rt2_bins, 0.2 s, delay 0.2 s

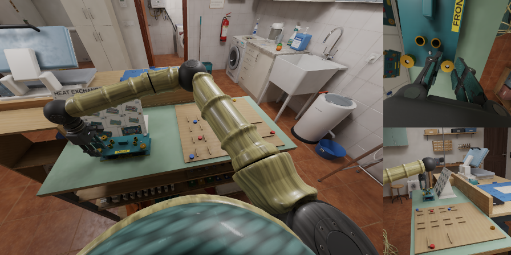R 609 284 84, 0 -1 -100, -94 34 0, 31. Base. Head -19 46. Camera 126 -27 597, 66 -23 -71, -33 -94 0

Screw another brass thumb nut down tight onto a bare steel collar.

0 128 128 128 128 128 109 184 128 128 128 128 128
